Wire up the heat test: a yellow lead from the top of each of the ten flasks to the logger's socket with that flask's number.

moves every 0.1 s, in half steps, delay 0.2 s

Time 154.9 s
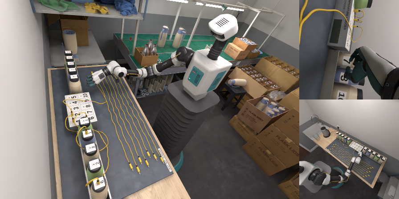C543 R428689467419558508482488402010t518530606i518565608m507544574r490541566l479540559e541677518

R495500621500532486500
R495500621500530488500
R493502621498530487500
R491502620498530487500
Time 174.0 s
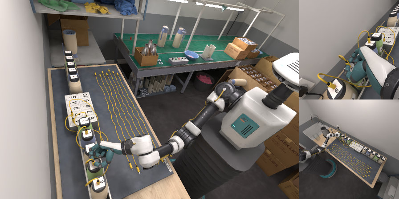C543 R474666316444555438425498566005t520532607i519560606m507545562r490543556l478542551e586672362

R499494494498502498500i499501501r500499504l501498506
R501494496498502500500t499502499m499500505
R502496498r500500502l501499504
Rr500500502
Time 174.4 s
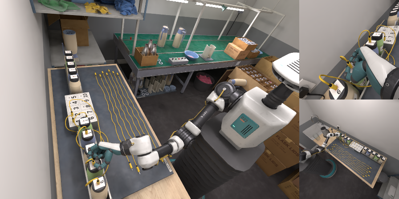C543 R473666315444555438425500566009t518529607i518563607m507543571r490540561l478540556e585671361

Rm500500501r500500502
Rr500500502
Rt500505500i501495500r500500502
Rr500500502
Ri501495500
Rt500497500i500495500
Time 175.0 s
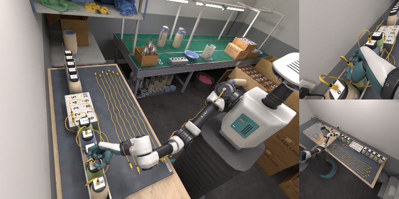C543 R473666315444554438425500567007t518531606i518563608m506543574r490540565l479539560e585671361

Ri500495500
Ri500495500
Rt501504498i501496497
Rt502515494i503489492m500500498r500500497l500501498
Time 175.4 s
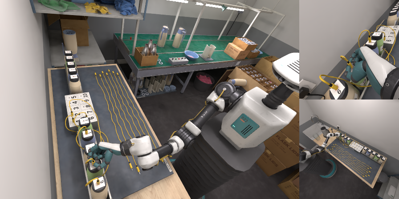C543 R473666315444554438426500567004t517532606i518557608m506543574r490540566l479539560e585671361

Rt503523488i505482486m500500497l501500497
Rt503522487i505481485m500500497r500500497l501500497
Rt503523486i505479484m500500497r500500497l501500497
Rt503522487m500500497r500500497
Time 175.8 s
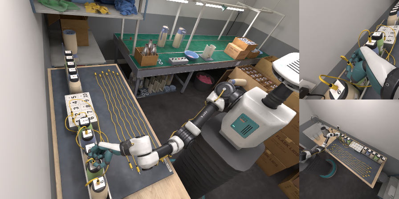C543 R473666314444554438425500567000t518535605i519555607m506543572r490540564l479539558e585671361

Rm500500497r500500497l500500498
Rm500500497r500500497l500500498
hold
Rm500500497r500501497l500501498
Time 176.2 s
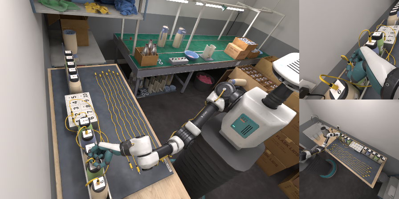C543 R473666314444554438425500567000t518536605i519555607m506543568r490540560l479539555e585671361

hold
R504494501504500503500
R504496499507500505500m500501498r499501499l500501499
R504498499507500505500
R504502499505500505500
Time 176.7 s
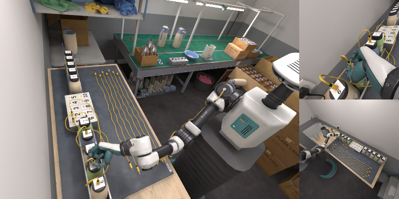C543 R473666314444554438426499567000t518536605i519555607m506543565r490541557l479540552e585671361

R504506499506500501500i505478483m500501499r500502499l500501499
R504508499508500499500
R504512499508500503500
R506514499503500507500
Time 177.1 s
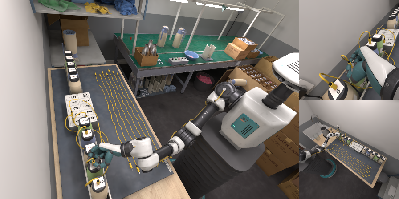C543 R473666314442555441426493567000t518536605i519555607m506544563r490542556l478541551e586671361

R506516501493498503500
R504516503488498498500
R502516502490500490500
R502514500496500485500
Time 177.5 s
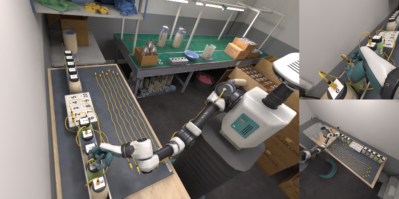C543 R473666314440555442426489566000t519536604i519555607m506545563r490543556l478542551e586672361

R502514498506500489500
R503512496513500496500
R504512499508500501500
R506512499499500504500
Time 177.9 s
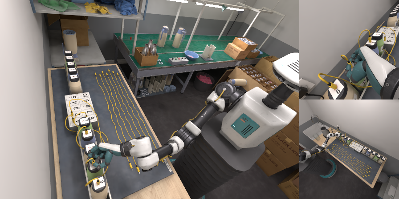C543 R473667314443555439425497566000t519536605i519555607m506545563r490543556l478542551e585671361

hold
R506512501498500500500
hold
hold
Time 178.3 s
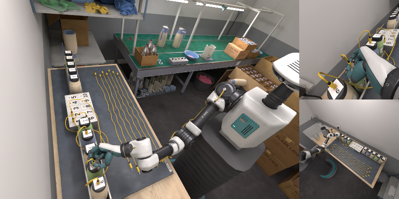C543 R473667314442555440426493566000t519536604i519555607m506545563r490543556l478542551e586671361

R504506499
R504500499
R504494501
R504490501
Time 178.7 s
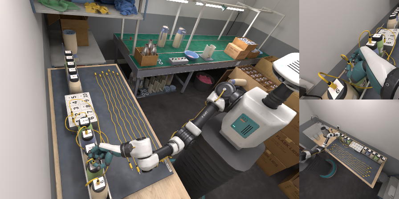C543 R473667314442555440425494566000t519536604i519555607m506545563r490543556l478542551e586671361

hold
hold
hold
hold
R504490501
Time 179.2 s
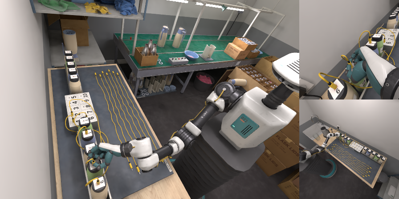C543 R473667314442555440425494566000t518536605i519555608m506545563r490543556l478542551e586671361

R506488501
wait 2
R504490501t502516491i504482487
Rt500506497i501493496
R504492501t500499500i500501500
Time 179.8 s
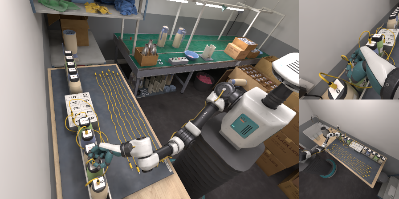C543 R473666314442555440425494566000t517536605i519555608m506545563r490543556l478542551e586671361

Rt501497500i500503500
Rt501495499i500504499
Rt501492501i499508498m500499505r500498504l500498504
Rt500495501m500499506r500499504l500499503
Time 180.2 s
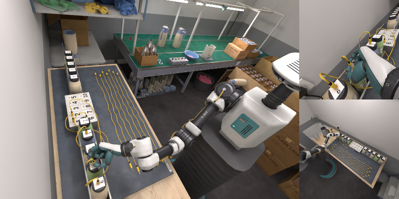C543 R473665314442555440425494566003t517534606i518558609m506545563r490543556l478542551e586671361

Rt500499501i499504500m500500506r500498507l501498506
Rt500502500m500500506l501500503
Rm500500505r500500504l500500503
Rm500499504r500500502l500500502
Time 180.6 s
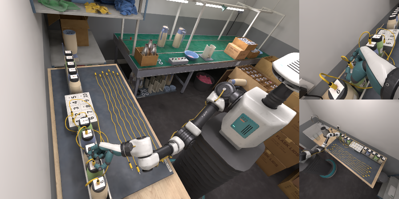C543 R473666314442555440425494566012t518528606i518565607m506544569r490541561l478540556e586671361

Rm500500502r500500502
R508494503
R518484513m500500501r500500502l501500501
R532478526500498500500
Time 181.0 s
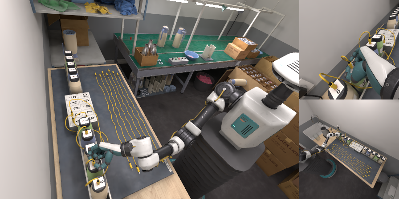C543 R473666314442555440425494566010t518530606i517565608m506543573r490541564l478540558e586671361

R554488538504490499500
R573504545509480497500l500499501
R580522542515466496500
R577532536521456496500
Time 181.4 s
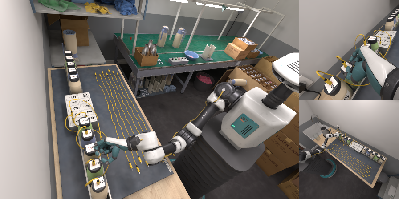C543 R479663319444556439424494564009t518530606i517565608m506543574r490541566l479540559e590676363

R574540531523450494500
R573544527523448494500
R571546526521448494500
R571546526521448494500
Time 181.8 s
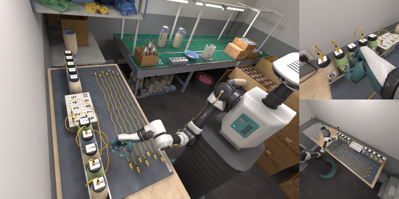C543 R498672328468568434407489534009t518530606i517565608m506543574r490541566l479539560e598686375

R573548525523448494500
R571550524523448494500
R567556524521448494500
R557560520521450494500
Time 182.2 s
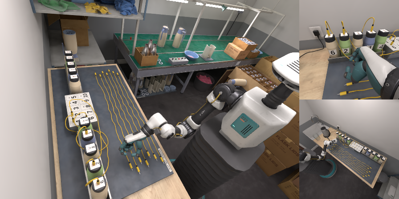C543 R513683334495579439400491497009t518530606i517565608m506543574r490541566l479539560e601691391

R536564512519456493500
R516562503515466494500
R501552496509478497500
R491538492
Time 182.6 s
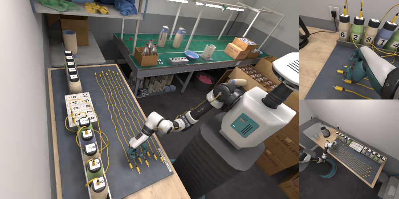C543 R524696338517586453407498463009t518530606i517565608m506543574r490541566l479539560e601692404

R493520495
hold
hold
hold
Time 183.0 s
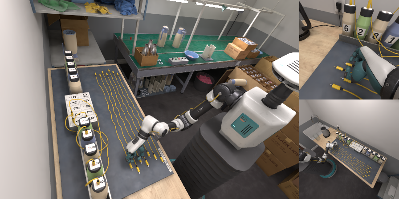C543 R523704337521587456410500457009t518530606i517565608m506543574r490541566l479539560e600691405

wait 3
R500500498
R498502498
hold
hold
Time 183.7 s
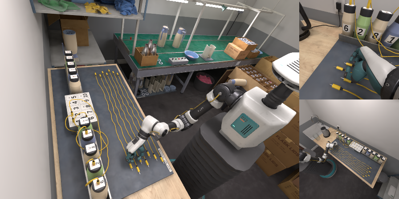C543 R523704337520587456410499457009t518530606i517565608m506543574r490541566l479539560e600692405

R502496498
hold
R500500498
R491512494502498500500
R481526491
R477540490500496500500
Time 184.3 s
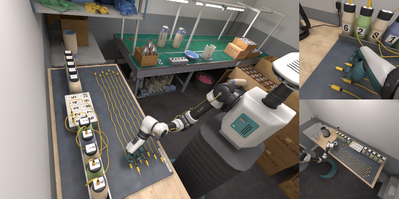C543 R522705337520587456410499457009t518530606i517565608m506543574r490541566l479539560e600691405

R481544491500496500500
R490538496
R498526498
R504520501
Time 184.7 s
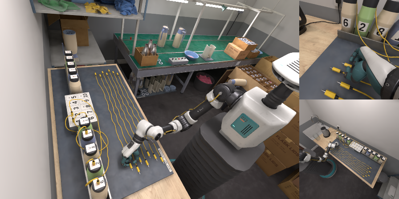C543 R517713335522588457411500455009t518530606i517565608m506543574r490541566l479539560e598691402

R504516501
R506518501
R506522501
R506522501i500499501
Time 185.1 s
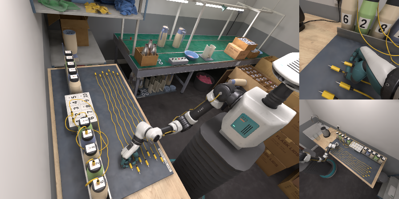C543 R517716335521588456411499455009t518530606i518565607m506543574r490541566l479539560e599691402

R506522501t499499502
Rt499502501i500498500r500500499l500500499
Rt499506499i500495498m500500497r500500497l501500498
Rt500508498i501493497l501500497
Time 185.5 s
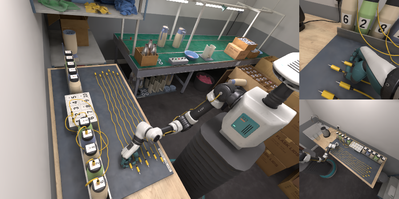C543 R517716335520588456411498455009t519530605i518565607m506543574r490541566l479539560e599691402

Rt500512496i502490496m500500497r500500497
Rt499510497i501492498m500500497r500500497l501500497
Rt499509497i501493498m500500497
Rt499509497i501492498m500500497r500500497l501501498
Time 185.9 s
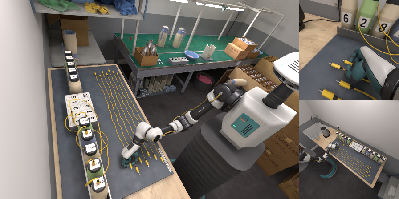C543 R517717336521588457411499455000t520536603i519559604m506543571r490541563l479539557e599691402

Rt499509497m500500497r500500497l500500498
Rt499510497i501491498m500500497l500500498
R504512499m500500497r500501497l500500498
R504502499
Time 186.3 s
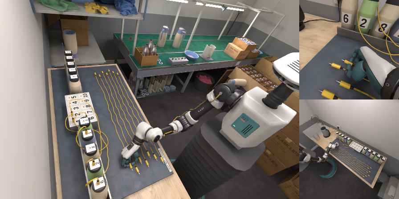C543 R517717335520588456411498455000t520538603i519558605m507543567r490540560l479539554e599691402

R502494498t500511495i502490496m500501498r500501498l500501499
R500484498
R501464496i502489494m500501498r499501498l500501499
R501440496502498502500t500507497i501492497l500501499
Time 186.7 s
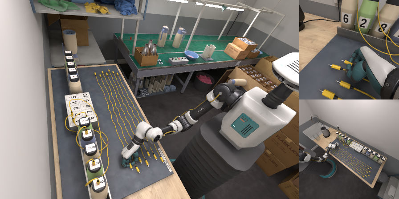C543 R518716336522588457411500455000t519538605i519559606m507544564r490541557l479540552e599691402

R500434498506490513500t500504499i501495499m500501499
R500440498511480530500r500501499l500501499
R498448500515474541500i501495498
R493454503517470543500t500506497
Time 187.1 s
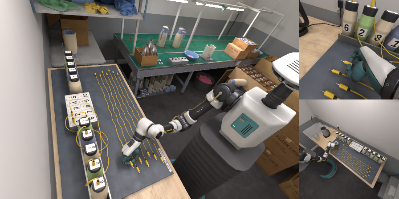C543 R517706335518590460413495451000t518538605i519559607m507545562r490542556l478541551e597690402

R488456508517468545500i500494497
R483462513517470545500i501494497
R481462517518470548500
R479464517518470548500
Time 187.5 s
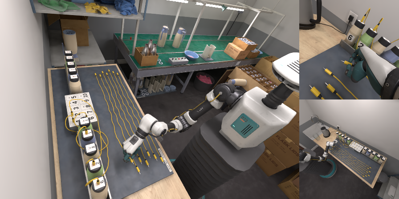C543 R514697337495596473430477432000t518537606i518558608m507545562r490543556l478542550e596690401

R477466516517470545500
R477470516517470545500
R477470518519470546500
R477470518519470546500
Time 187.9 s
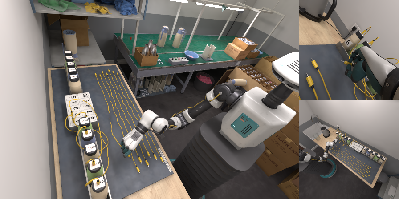C543 R508690341468593481456467416000t518537606i519559608m507545562r490543556l478542550e594689405

R477470518517470545500
R476472520517468545500
R476472520516468547500t501508496i501492496
R476472520517470545500t501509495i501491495
